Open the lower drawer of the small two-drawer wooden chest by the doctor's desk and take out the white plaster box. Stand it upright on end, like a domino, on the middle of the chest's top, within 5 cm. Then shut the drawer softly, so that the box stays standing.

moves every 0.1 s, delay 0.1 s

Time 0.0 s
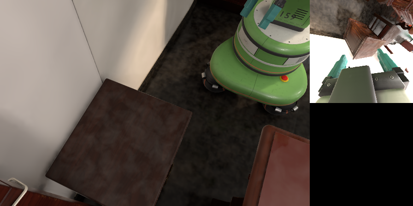C564 R587651394458578453528462412094e671616365

hold
R499500500
R496499498499500502500
R489497496498499504500e500501504
R482495492497499506500e500501507
R475493489496499508500e499502509
R470491485494500511500e499502510
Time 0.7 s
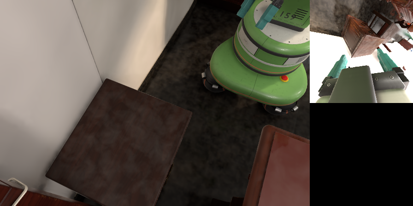C564 R583650393455575451531462413094e670616367

R465488481492500513500e499502513
R461485476490500514500e498502515
R458481472487501514500e496503517
R457479469484502513500e494503518
R458477466481503512500e493503518
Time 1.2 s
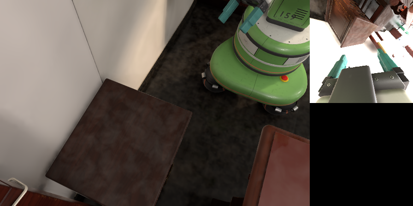C564 R564644382440554441540456420094e669618374

R460478464478504510500e493503519
R462480463476506507500e491504519
R464484463474507503500e489504519
R467491463473507498500e487504518
R471500462473507493500e486503517
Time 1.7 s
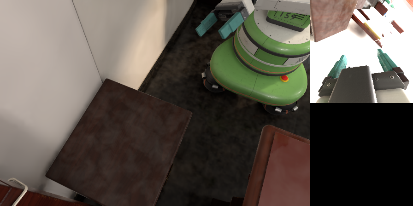C564 R543633363429519432542434438094e664620384

R475511461474508488500e485503516
R480523460477508483500e485504514
R483532463482509482500e484504511
R484537469489510483500e483504507
R487543473497510484500e483504503
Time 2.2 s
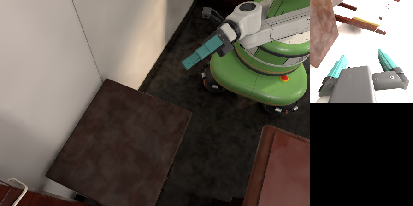C564 R530640343423506437518407469094e656622392

R491547474502509484500e483505500
R499551473505508483500e484504499
R507553473507505482500e485504499
R517556472509502480500
R521553474510501481500
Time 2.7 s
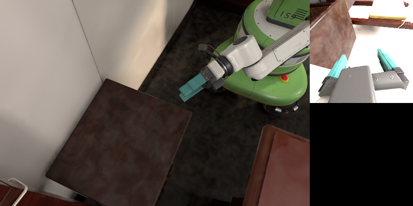C564 R527665329420531449485407467094e647624392

R527550475510499482500e488502496
R530546478510498483500e491502494
R532542482510497485500e491502496
R531535484510496487500e491502497
R528529488508496488500e493501497
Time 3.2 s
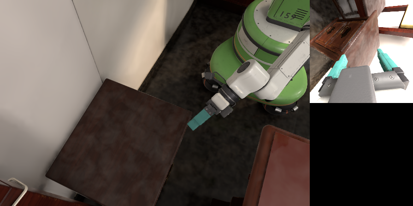C564 R541691316435562456459423452094e641625390

R524523491507496490500e495501497
R519517494505497493500
R512510495504498495500
R507505497
R502501499501499499500
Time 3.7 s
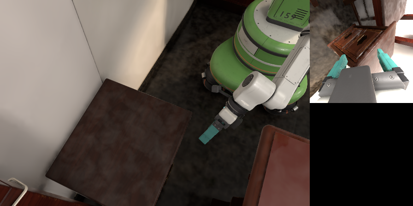C564 R551702312447575460451435442094e639626388

hold
hold
R500500500
hold
R500501500
R500504500e500504500
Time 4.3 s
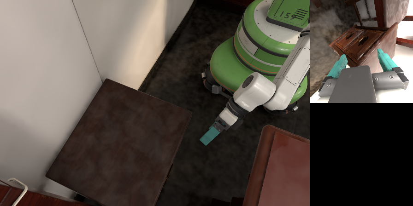C564 R552703312449577461451437440094e638626388

R500508500e500508500
R500511500e501512500
R500514500e501515500
R500518500e500519501
R500521500e500521501
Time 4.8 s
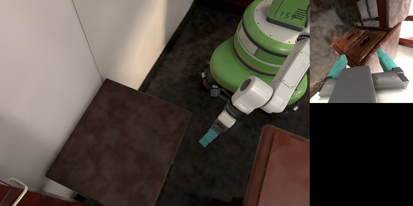C564 R552709311449577461451437440094e638631388

R500524501e500522500
R500526500e499522498
R500525500e499522499
R500523500e500522499
R500521500e500522500
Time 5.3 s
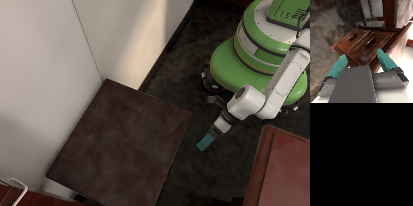C564 R552722311449577461451437440094e638642387

R500521500e500522500
R500521500e500522500
R500522500e500522500
R500522500e500522500
R500521500e500522501
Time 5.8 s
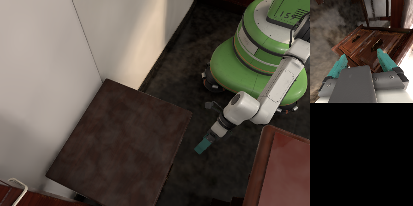C564 R552733311449577461451437440094e638654387

R500521500e500522501
R500522501e500522500
R500522501e501521500
R500521500e501521500
R500520500e500521500
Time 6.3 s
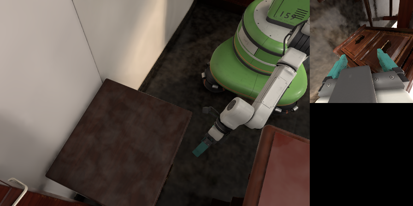C564 R552744312449577461451437440094e638665388

R500520500e500521501
R500521500e500521500
R500521500e500521500
R500520500e500521500
R500520500e500521500
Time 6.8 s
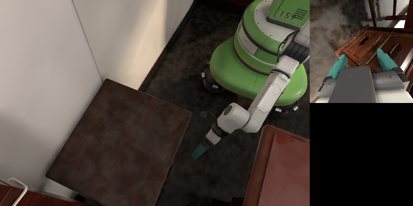C564 R552756312449577461451437440094e638676387

R500522500e500521500
R500521500e500521500
R500521500e500521500
R501520500e501521500
R500520500e500521500
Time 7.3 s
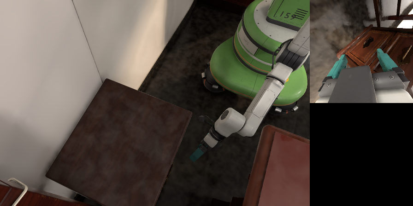C564 R552767312449577461451437440094e638688387

R500520500e500521500
R500521500e500521500
R500520500e500521500
R500521500e500521500
R500521500e500521500
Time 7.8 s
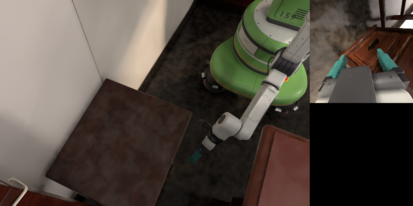C564 R552778312449577461451437440094e638699387

R500521500e500521500
R500520500e500521500
R500520500e500521501
R500520500e500521501
R500518500e501521501
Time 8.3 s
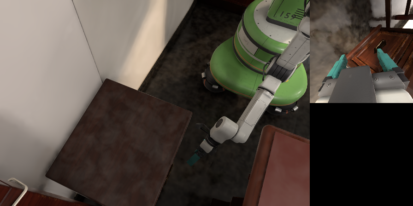C564 R552789312449577461451437440094e638710388

R500515500e502521502
R500512500e501516502
R500508500e500510501
R500504500
hold
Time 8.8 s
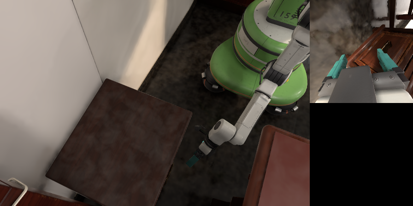C564 R552795312449577461451437440094e638719388

hold
hold
R498500498498502499460
R496499496497504499460
R494499495496506498460
R494499495496507498500
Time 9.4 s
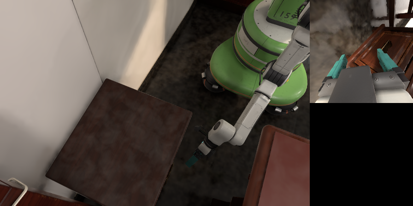C564 R552796311449576460449436443094e638719387

R492498493495508498500
R490497491494509497460
R489497490492511497460
R488497490492512496460
R486496489491513496463
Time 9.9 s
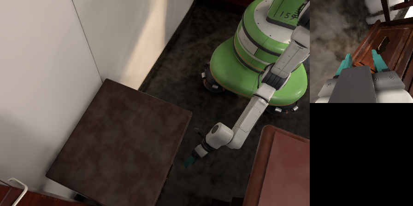C564 R547795307446574461438433459057e635720383

R486496488490514496500
R485496488489515496500
R484496488489515495500
R484497488489515495500
R483497488489515495500
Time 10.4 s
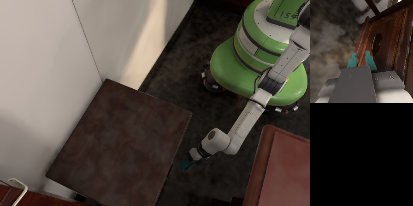C564 R539793301442572462426434489022e630720377

R484498488489514496500
R484498489489514496500
R485499490490513496500
R485501490492511497500
R485504490493509497500
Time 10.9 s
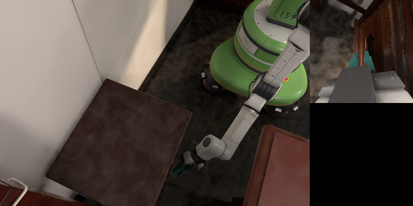C564 R531792295437569463422441522020e623720370

R485507490494507498500
R486509492497504499500
R488510494
R491509495
R494506496
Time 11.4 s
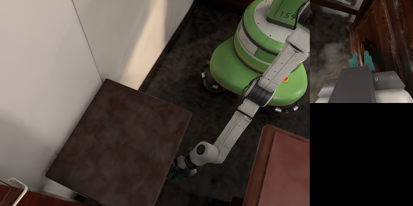C564 R523796290436568465424445534020e614718363

R497503498
R499501500
hold
R500500500499500500480
hold
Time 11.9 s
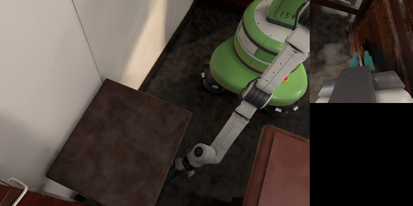C564 R521797289436568465424445534020e611717361

hold
hold
hold
hold
R501501500500501499500
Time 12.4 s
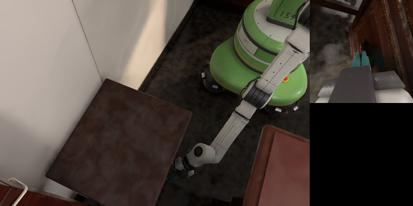C564 R521797289436568464424445534007e611717361

hold
hold
hold
R506501498
R512501496
R518501493
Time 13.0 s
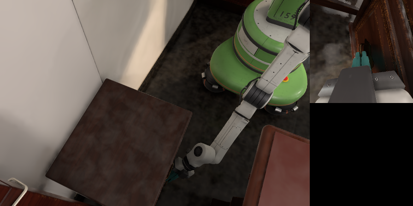C564 R522797289436568464423446533007e611717361

R521501491
R526501489
R531501487
R535501485
R536501484
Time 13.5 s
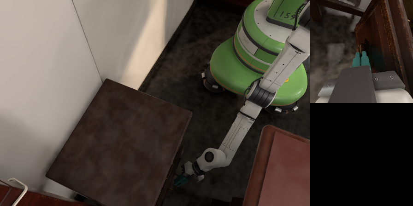C564 R534797284436568464423445534007e616718362

R537501484
R537501484
R535501485
R531501486
R527501488
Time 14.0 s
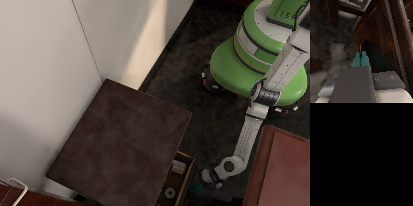C564 R552797275436568465423445534007e621719363

R522501490
R517501493
R513501494
R507501497
R503501499
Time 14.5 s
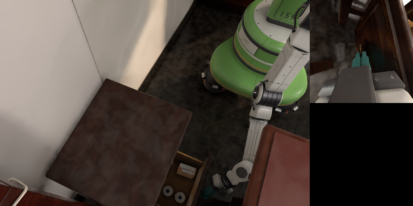C564 R562797271436568465423445534007e622719361

hold
hold
R501501500499501500513
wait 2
R500501500
hold
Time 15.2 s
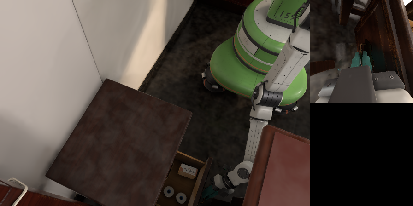C564 R564798270436568465423446534015e622719361

hold
R503494502
R510486505
R517477512498502498500
R520469519496507495500
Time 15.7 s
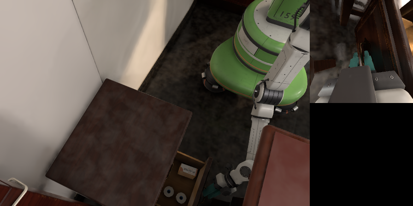C564 R565795271436568465423446535020e624719364

R519466524494511493500
R516467525492513491500
R512469524492514489532
R509471521492515489500
R506472518493515489500
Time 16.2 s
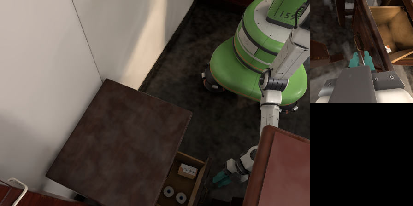C564 R575777284441574469426464556020e633720380

R503474515493515488500
R498477513494515488500
R493482513495515488500
R488486512495515489500
R483489512495516489500
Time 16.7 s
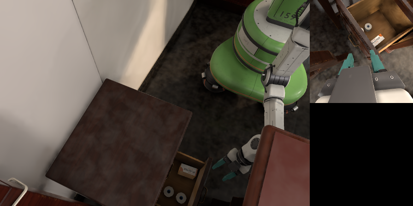C564 R574765292449582474439487578052e637720384

R480494513496516488500
R478497513497516488500
R477499512497515488500
R477501511497515489500
R477503510497516489500
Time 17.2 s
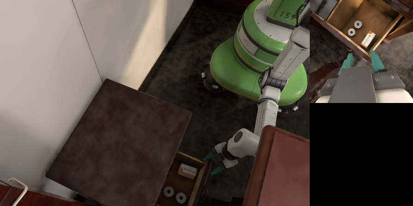C564 R564763298461590481462504592052e633720379

R478505507498516488500
R480507504499516488500
R482508502500516488500
R484511499501516488500
R486514497502515488500
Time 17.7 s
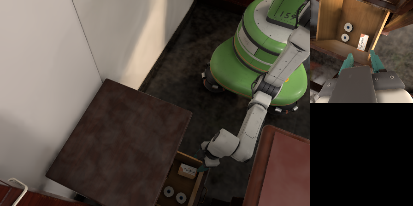C564 R553767301476596487492511599052e625720371

R489517496502515488500
R491518496502515487500
R492518496502515487500
R493518496502514488500
R495517496502513489500
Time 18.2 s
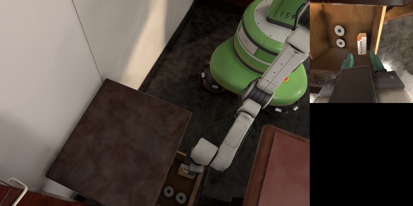C564 R547776299497600495522506597052e612717360

R497514497502511491500e481494489
R498509498502507494500
R499504500501503497500
hold
R500500500
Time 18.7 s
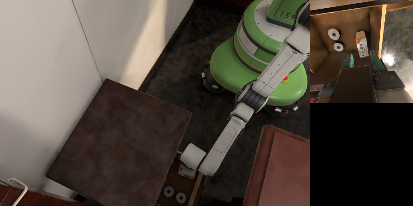C564 R546782298508600497535500594052e604714355

R500500500
R500502500
R500512500
R501522500
R501525500
R500523500
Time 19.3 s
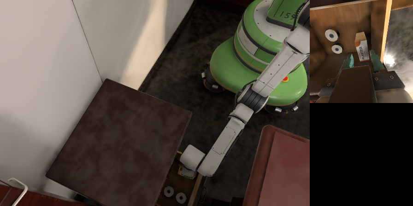C564 R546788298508600497535499594052e604714355

R500520500
R501517501
R500510500
R500503500
hold
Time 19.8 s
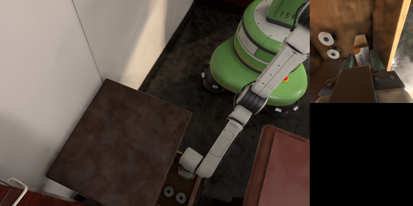C564 R546797298508600497535500594052e602713353

R500500500500500500494
hold
hold
R500499500
R500499500500500500494
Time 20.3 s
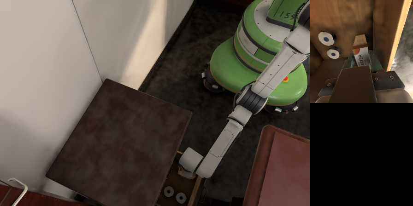C564 R546797298508600497535500594046e602713353

hold
R500500500500500500494
hold
R500500501500500500494
hold
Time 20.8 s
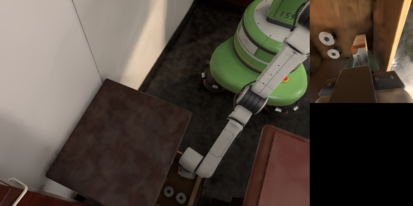C564 R546796298508600497535500594036e602713353

R500500501500501500494
hold
R501500500500500500500
hold
R500499500
R500494500e499493500
R500486500e499485500
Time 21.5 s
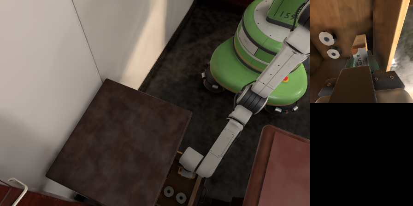C564 R546796298508600497535500594035e603713353

R500478500e500479500
R500474500e501478500
R500473500e501478501
R500474500e500478501
R500477500e500478500
